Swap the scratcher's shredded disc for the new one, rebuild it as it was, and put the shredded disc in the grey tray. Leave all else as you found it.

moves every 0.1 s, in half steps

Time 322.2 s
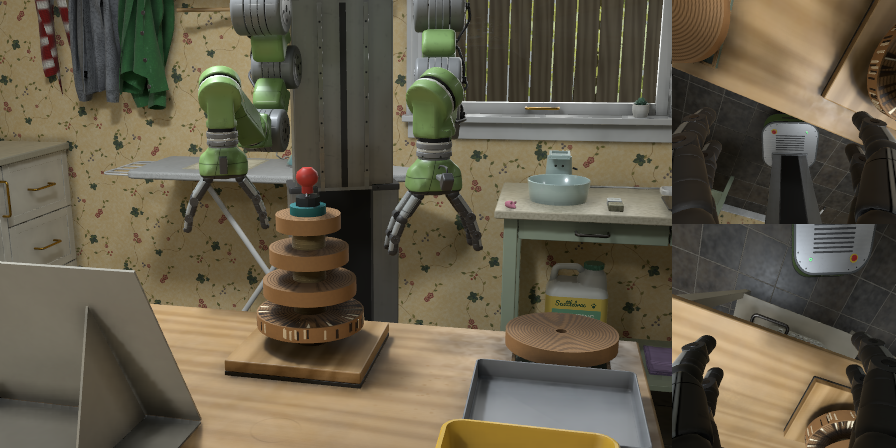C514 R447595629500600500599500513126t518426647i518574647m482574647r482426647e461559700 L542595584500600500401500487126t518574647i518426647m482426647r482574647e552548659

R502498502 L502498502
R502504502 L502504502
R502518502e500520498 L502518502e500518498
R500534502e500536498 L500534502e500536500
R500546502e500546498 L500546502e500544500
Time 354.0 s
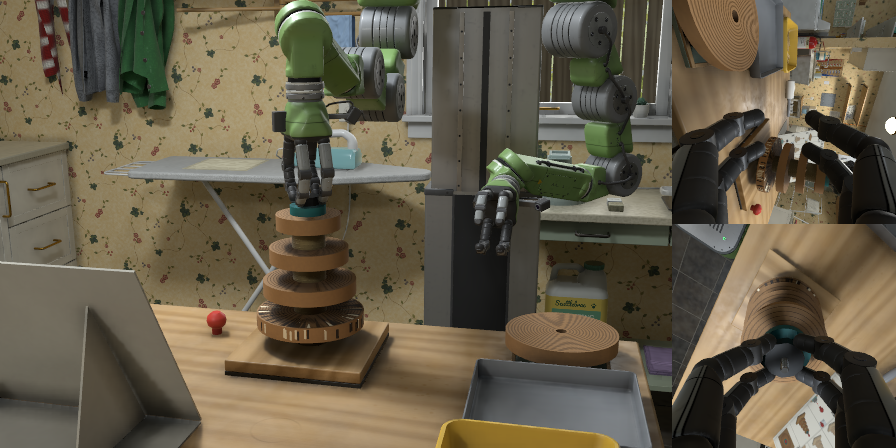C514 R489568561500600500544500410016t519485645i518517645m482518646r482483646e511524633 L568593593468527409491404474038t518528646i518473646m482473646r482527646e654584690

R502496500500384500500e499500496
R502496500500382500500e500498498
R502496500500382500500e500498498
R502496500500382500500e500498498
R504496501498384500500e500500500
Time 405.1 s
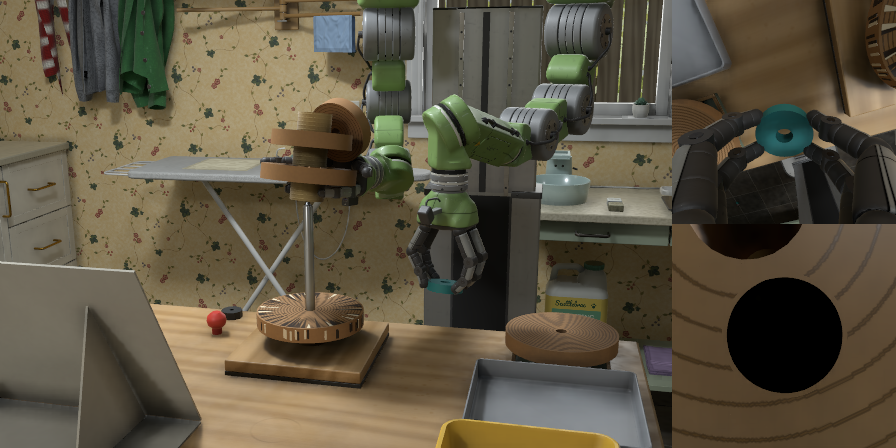C514 R491562563444490418417500556126t518401631i518603628m482533650r482469650e530581691 L545606560499600499418500557040t519528646i518472646m482472646r482528646e591553624

L496576487511500492500
L498572489509500493500
L497568491507500495500
L497556493502500498500
L499544496500500500500
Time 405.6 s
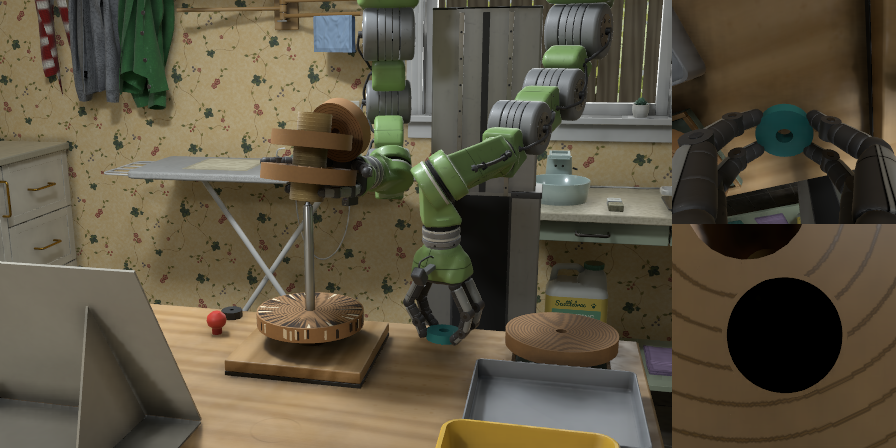C514 R490562563444490418417500556126t518401631i518603628m482533650r482469650e530581691 L544625557505599508418500557040t519528646i518472646m482472646r482528646e585549615

L498532498500500500500
L500522502
L500518502
L502516502
L502506502
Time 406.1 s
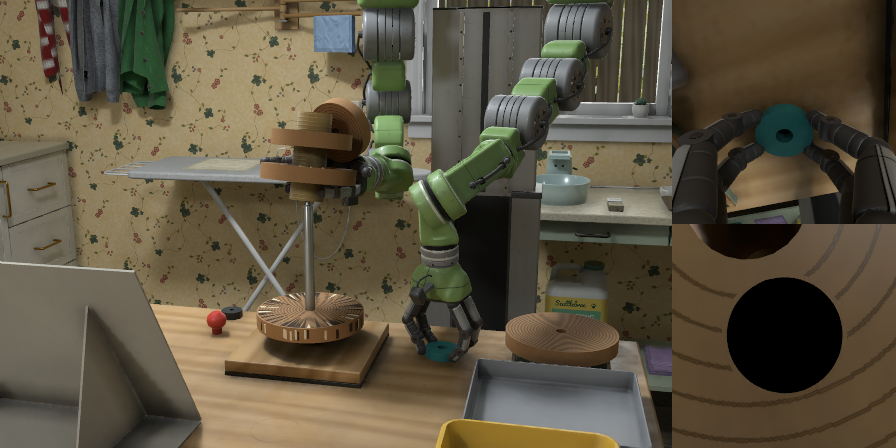C514 R490562563444490418417500556126t518401631i518603628m482533650r482469650e530581691 L544631557506599509417500556040t519528646i518472646m482472646r482528646e583546612

hold
hold
hold
L504498503t500496499i501507498m501507498r501492498
Lt500501500i500501500m500501500r500499500
Li500499500m500499500r500501500
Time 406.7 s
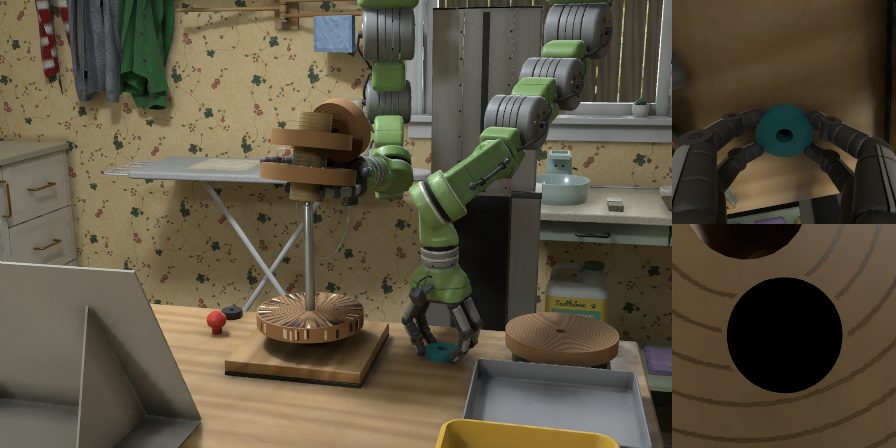C514 R491562563444490418417500556126t518401631i518603628m482533650r482469650e530581691 L543631557506599508418500557041t519529646i518472646m482472646r482529646e583546612

Lt500501500i500499500m500499500r500501500
Lt500502500i500498500m500498500r500502500
Lt500503500i500497500m500497500r500502500
Lt500509500i500490500m500490500r500509500
L503496505t500513500i500486500m500486500r500513500
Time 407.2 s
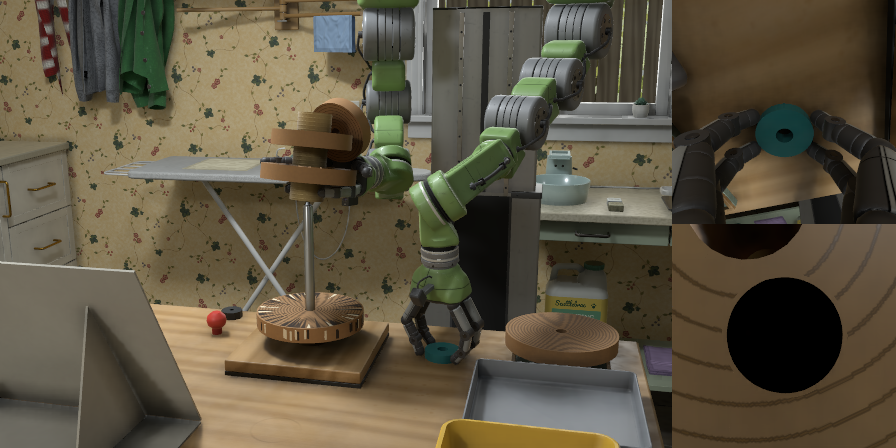C514 R490562563444490418417500556126t518401631i518603628m482533650r482469650e530581691 L543632557506599508418500557051t519534646i518467646m482467646r482533646e583546612

L503482505t500517500i500482500m500483500r500517500
L503462505t500517500i500482500m500482500r500518500
L503440505t499515500i500482500m500482500r500518500
L505424507498500502500t499517500i500482500m500482500r500518500
L508412513491500507500t500511501i500487500m500487500r500513500
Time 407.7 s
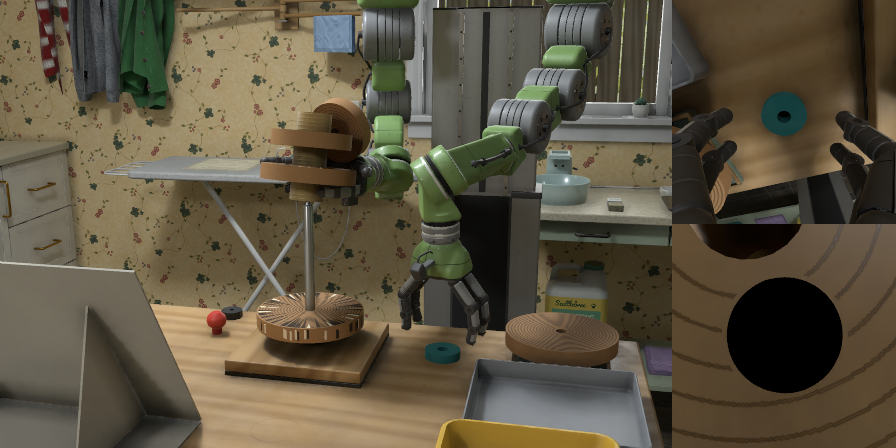C514 R490562563444490418417500556126t518401631i518603628m482533650r482469650e530581691 L543622557505600508418500557099t519558646i518442647m482442647r482558647e585548616

L512406524484500512500t500508500
L515404531479500515500t500504500
L517402533475500516500t500502500
L516400535473500518500t500500499
L516402535475500518500t500499500
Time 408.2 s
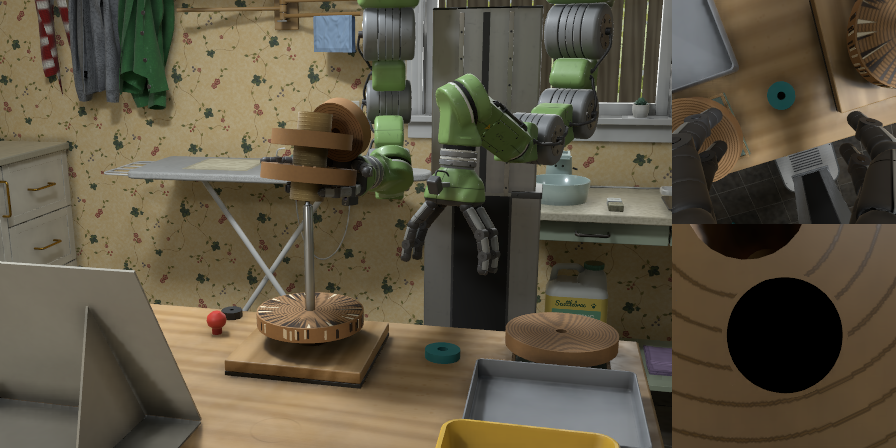C514 R491562563444490418417500556126t518401631i518603628m482533650r482469650e530581691 L547593564489598485418500557121t518569647i518432646m482432647r482568647e596557633

L517402533475500518500
L515402531473500518500
L511402532473498518500
L503402531473498518500
L491402529473500518500
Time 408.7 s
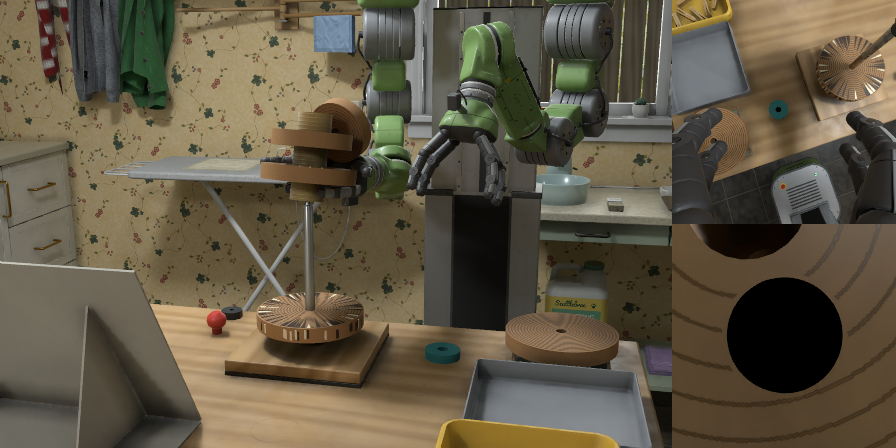C514 R491562563444490418417500556126t518401631i518603628m482533650r482469650e530581690 L549566572472587460417500556120t518568647i518432646m482432647r482568647e604559645

L482404525470500519500
L470406523470500519500
L460410522472500520500
L456410519472500520500
L454414521470500519500
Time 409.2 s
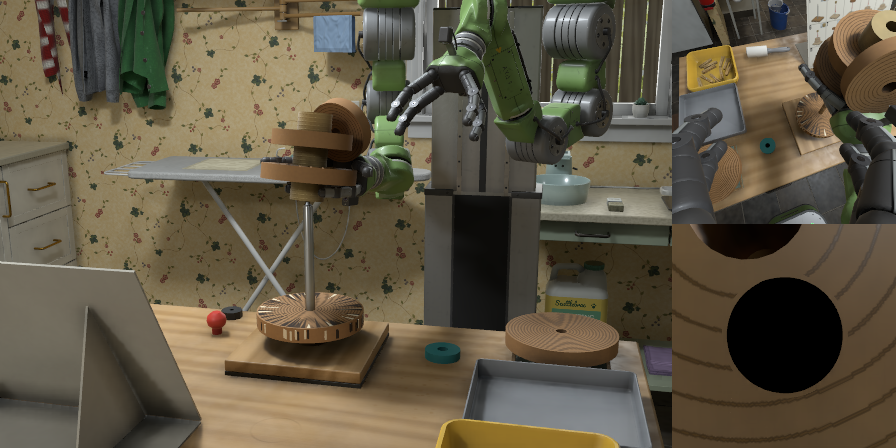C514 R491562563444490418417500556126t518401631i518603628m482533650r482469650e530581690 L539540577458567439417500556120t518568647i518432646m482432647r482568647e600559649

L449422526473500518500
L442436531477498516500
L435466536484500512500
L432494542491500507500
L432514544495500503500
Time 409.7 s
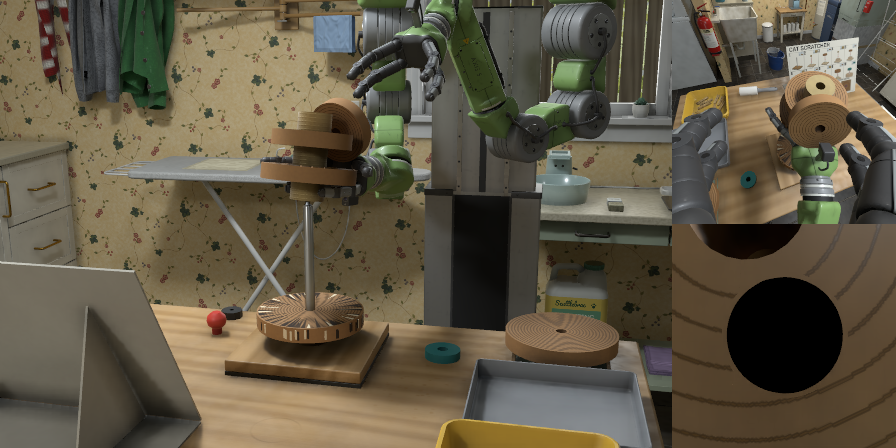C514 R491562563444490418417500556126t518401631i518603628m482533650r482469650e530581690 L522527585452549428417500555120t518568647i518432646m482432647r482568647e591558653

L439522541
L453526527
L470528509
L484528497
L493522493
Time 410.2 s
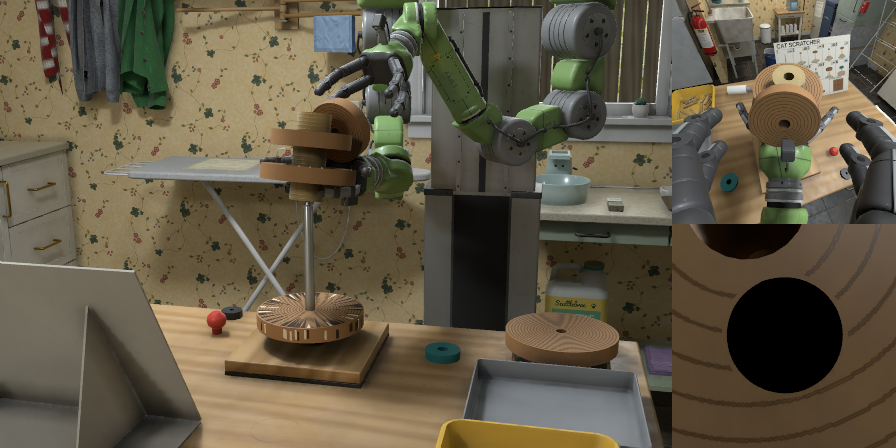C514 R490562563444490418417500556126t518401631i518603628m482533650r482469650e530581690 L510533590452549427417500555120t518568647i518432646m482432647r482568647e587561657

L499512496
hold
L504498503
hold
L502500500
L499510494495502503500
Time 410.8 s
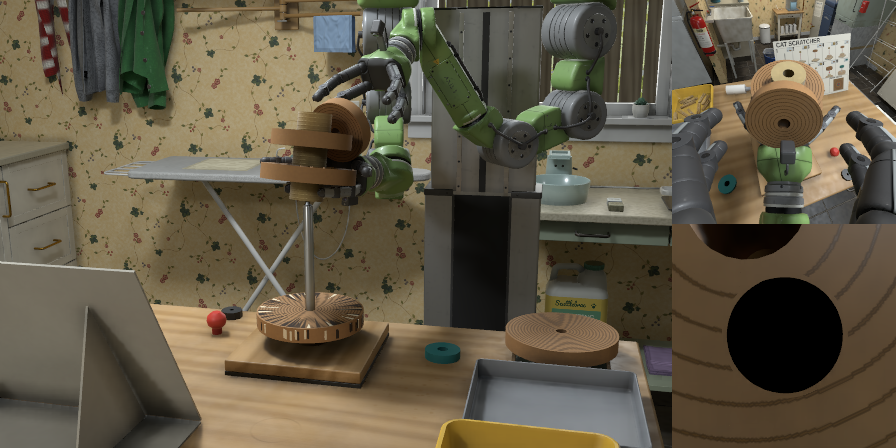C514 R490562563444490418417500556126t518401631i518603628m482533650r482469650e530581690 L509536589451549427417500556120t518568647i518432646m482432647r482568647e588562656

L494520485489502506500
L491524480489502508500
L489524480490502509500
L489518482493502505500
L489512482
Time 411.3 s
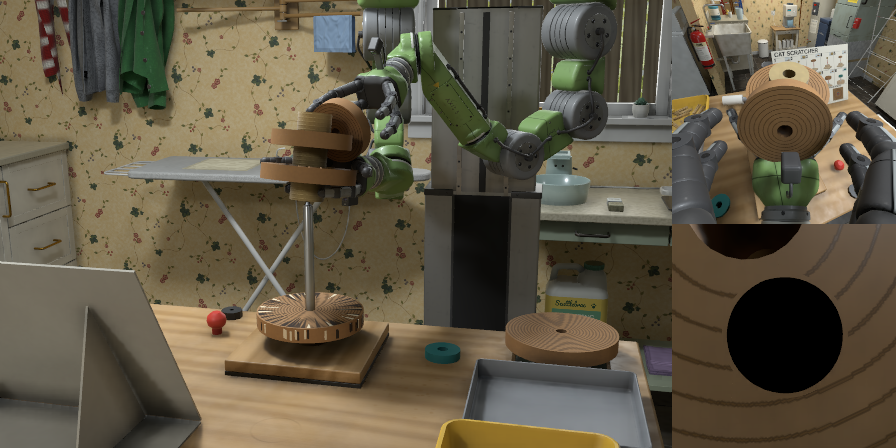C514 R491562563444490418417500556126t518401631i518603628m482533650r482469650e530581690 L506542584448540425418500557120t518568647i518432646m482432647r482568647e591568656

L488508484
L490508486
L497504491
L502500498
hold
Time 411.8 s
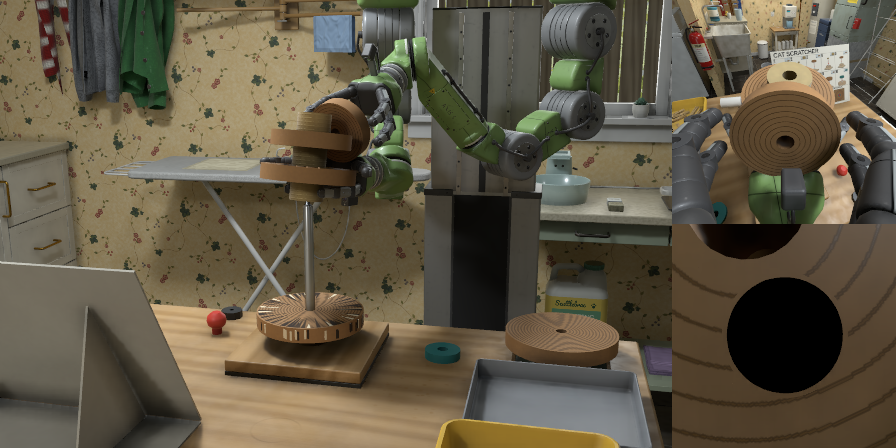C514 R490562563444490418417500556126t518401631i518603628m482533650r482469650e530581690 L504544580447539425418500557120t518568647i518432646m482432647r482568647e590568655

hold
Lt500494500i500506500m500506500r500495500
Lt500489500i500512500m500511500r500489500
Lt500489500i500512500m500512500r500489500
Lt500492500i500505500m500510500r500490500
Lt500495500i500505500m500505500r500496500
